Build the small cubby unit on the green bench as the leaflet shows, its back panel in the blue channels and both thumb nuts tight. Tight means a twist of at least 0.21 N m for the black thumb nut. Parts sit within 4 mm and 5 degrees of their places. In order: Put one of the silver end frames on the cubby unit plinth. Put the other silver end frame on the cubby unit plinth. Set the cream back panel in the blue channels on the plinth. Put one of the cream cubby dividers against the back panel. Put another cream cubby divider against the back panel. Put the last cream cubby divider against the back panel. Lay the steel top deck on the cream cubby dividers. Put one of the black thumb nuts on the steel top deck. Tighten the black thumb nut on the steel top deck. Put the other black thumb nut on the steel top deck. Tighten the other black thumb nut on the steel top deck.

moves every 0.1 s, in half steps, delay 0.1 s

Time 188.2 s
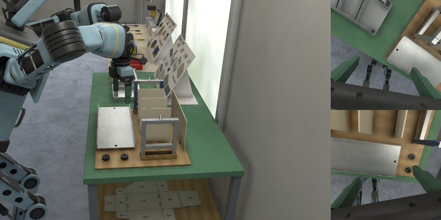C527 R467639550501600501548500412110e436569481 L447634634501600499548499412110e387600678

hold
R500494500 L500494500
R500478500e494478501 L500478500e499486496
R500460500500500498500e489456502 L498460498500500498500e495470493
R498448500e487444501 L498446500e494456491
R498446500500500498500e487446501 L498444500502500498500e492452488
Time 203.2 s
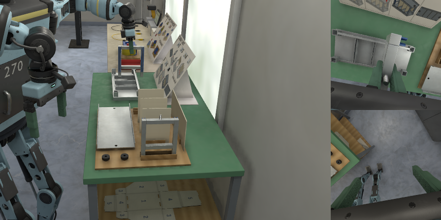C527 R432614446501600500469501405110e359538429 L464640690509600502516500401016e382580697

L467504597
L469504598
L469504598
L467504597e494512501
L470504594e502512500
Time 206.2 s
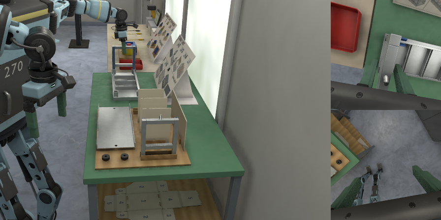C527 R432614446501600500469500405110e359538429 L450656738510600501516500401039e381584697

L500488500
L498464500
L496440499
L495424497
L493424484
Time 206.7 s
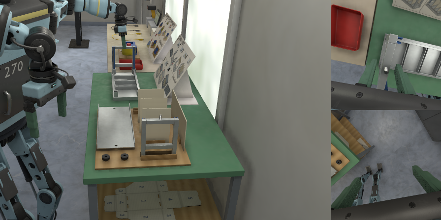C527 R432614446501600500469500405110e359538429 L449646738510600501516500401039e380582697

L493440466e472490498
L500460443
L507474420
L514486403
L517494397
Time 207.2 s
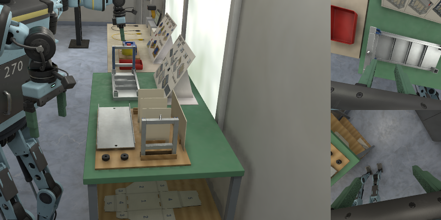C527 R432613446501600500469500405110e359538429 L449633723509600502516500401039e372578696

L520498396
L524500395e506502501
L526502395e516506503
L526504395e524504503
L526504395e532504503
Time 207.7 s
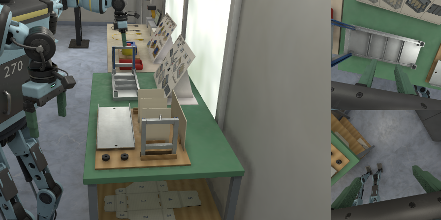C527 R432613446501600500469500405110e359538429 L455633695509600502516501401039e372577696

L526502395e542506503
L528502397e549508502
L528504397e559510500
L528506397e568516498
L530502398
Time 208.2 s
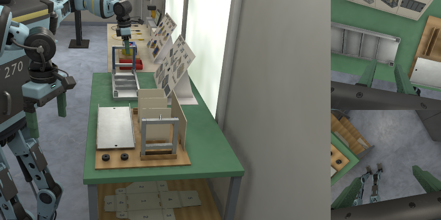C527 R432614446501600500469500405110e359539428 L462634667509600503516502401039e384579696

L528504397
L528504396
L530502398
L529504400
L530504398
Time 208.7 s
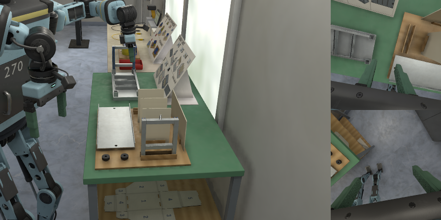C527 R432614446501600500469500405110e359538429 L470634638510599504516502401039e408585692

L530504398
L530504398498502498500
L532504398e587518436
L530504398
L532502398
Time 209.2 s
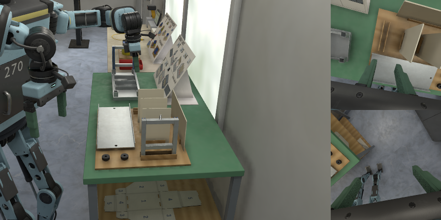C527 R432614446501600500469500405110e359538429 L478635610511599504515502401039e433592677

L530504398
L530504398
L530504398
L532504398
L532504398e544500405
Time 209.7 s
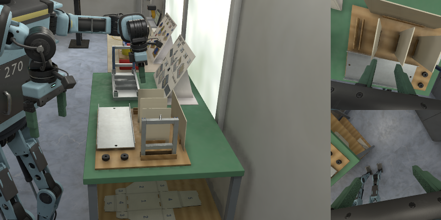C527 R432613446501600500469500405110e359538429 L486636582511599504515502401039e452596653

L532504398e537496403
L532506398e529498400
L532506398e523498399
L530508398e517496397
L530508398
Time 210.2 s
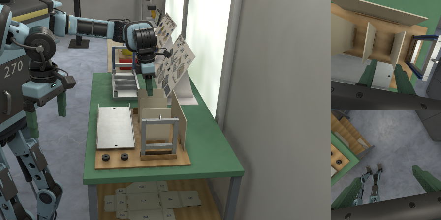C527 R432614446501600500469500405110e359538429 L494638553511599504515503401039e462596626

L531506400
L530508404
L525512419
L519512439
L512508462
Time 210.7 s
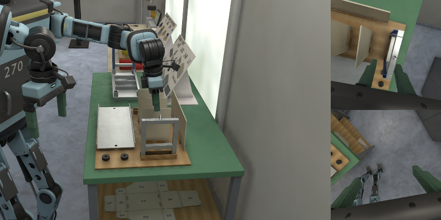C527 R432614445501600500469500405110e359538429 L501641528511599504515503401039e461595597

hold
hold
hold
L500500500
hold
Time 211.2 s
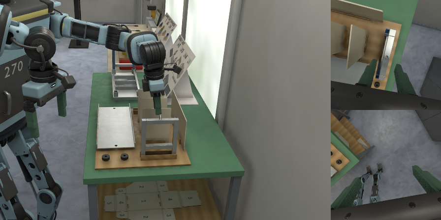C527 R432614446501600500469500405110e359538429 L502641525512599504515502401039e460594591

hold
L506520499
L512542501
L514560503502500502500
L514564503
L510556502
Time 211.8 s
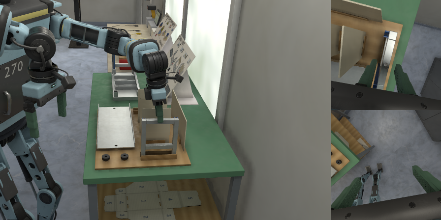C527 R432614446501600500469500405110e359538429 L504651525511599504515503401039e459598589

L502540500
L500522500
hold
hold
L500500500500500500469
L500500500e502492502
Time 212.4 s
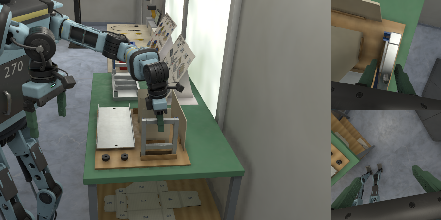C527 R432613446501600500469500405110e359538429 L505658525511599504515503401039e458603588

hold
hold
hold
hold
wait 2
L500476500
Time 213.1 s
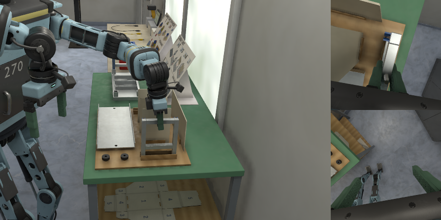C527 R432614446501600500469500405110e359538429 L505658525511599504515503401016e458602588

L500448500
L500420500
L497406504
L496398511
L494398521
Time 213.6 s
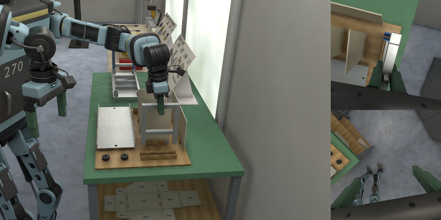C527 R432613446501600500469501405110e359538429 L505640526511599504515503401016e459594589

L489400532e509450535
L483402541e509452545
L480412555e508460557
L476424566500500500500e507452573
L473436578e501442592
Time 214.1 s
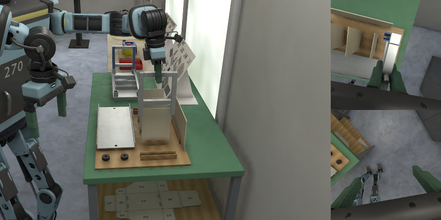C527 R432614446501600500469501405110e359538429 L501614537511599504515502401016e462582600

L469450588e493442601
L468466595e486454605
L465480599e482470607
L465494601e478490606
L466504601e475508601
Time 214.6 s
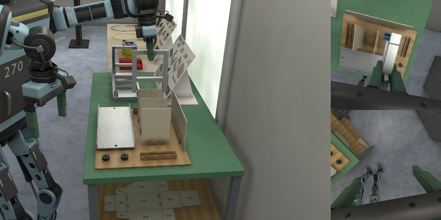C527 R432614446501600500469501405110e359538429 L493604563512599504515502401016e460569627

L466510601e466514601
L466520601500498502500
L469526600
L469530598
L468534595
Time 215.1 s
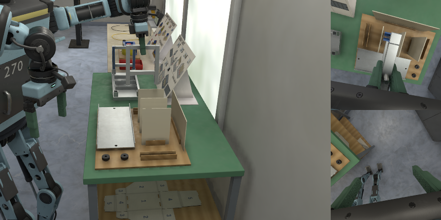C527 R432614446501600500469501405110e359538429 L484609590511599504516502401016e451574655

L468536593
L470538594
L472542594
L471544590
L471544590
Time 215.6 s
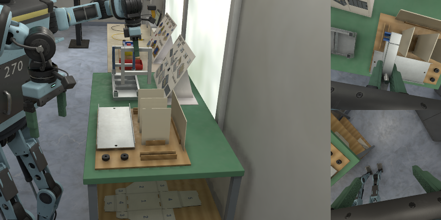C527 R432613446501600500469501405110e359538429 L476620616510599503516502401016e433582677

L473546590
L473548590
L471550588
L471550588
L474548584
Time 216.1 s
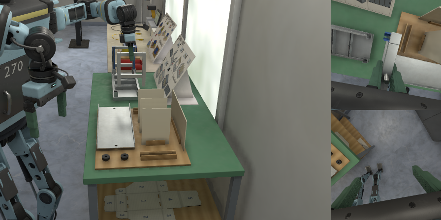C527 R432613446501600500469501405110e359538429 L468634641510599503516501401016e409586691

L475546579e431506516
L481536561
L487524542
L491514523
hold
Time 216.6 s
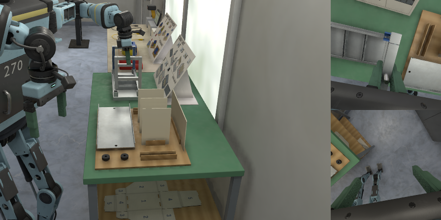C527 R432614446501600500469501405110e359538429 L463645658509600502516501401016e392587696

hold
hold
L500508500
L498516500502498500500
L498516498
L500514498
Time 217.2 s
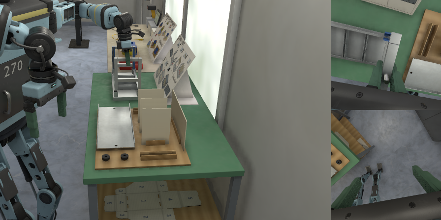C527 R432614446501600500469500405110e359538429 L463647658509600503516502401016e392587696

L500520500
L500526500
L500530500
L502526500
L500516500
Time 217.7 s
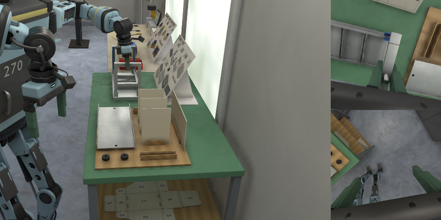C527 R432614446501600500469500405110e359538429 L463653658509600503517502401016e393587696

hold
hold
hold
L502500500500500500523
hold
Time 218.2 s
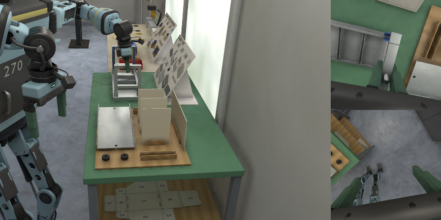C527 R432614446501600500469500405110e359538429 L462655658509600503517502401016e393587696

hold
hold
L498498500
L500480500
L504462501
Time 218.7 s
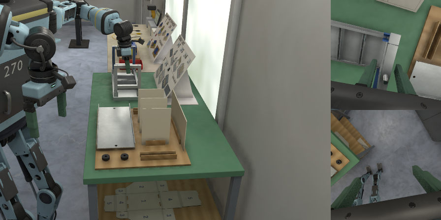C527 R432614446501600500469500405110e359538429 L463655658509600504517502401039e393587696

L518454502
L534452503
L557456492
L574462477500502500500
L578472457500508500500
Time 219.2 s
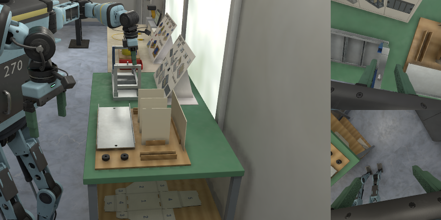C527 R432613446501600500469500405110e359538429 L472642657509600503516502401039e399586695

L576480440502514502500
L571486427502522502500
L563492421502528502497
L558496418502528502500
L555500415501528504500e579494445
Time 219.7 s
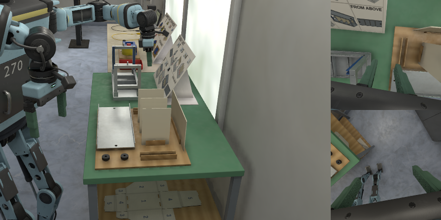C527 R432614446501600500469500405110e359538429 L492638638507600503497503400036e423587684

L551502411501530504500
L549502410500530502500
L546504409500528502500
L544508409502528502500
L542508407502528502500
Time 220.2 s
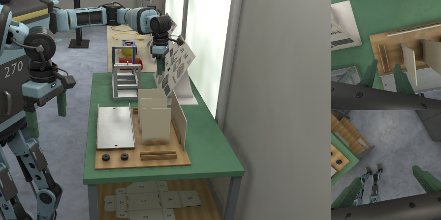C527 R432613446501600500469500405110e359538429 L505639614504600502470503405036e444586666

L542508409501528504500
L542510409501530504500
L541510411500528502500e542498407
L541508413500526502500e535496403
L539508420502526502500
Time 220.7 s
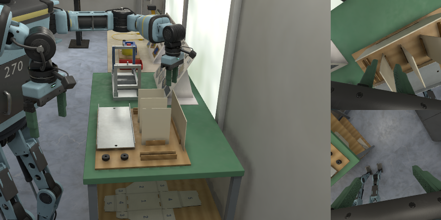C527 R432613446501600500469500405110e359538429 L517641588500600502445501416036e458587642

L532510437502522502500
L525506458500514500500
L514502481
L503502495500502498500
L500500500
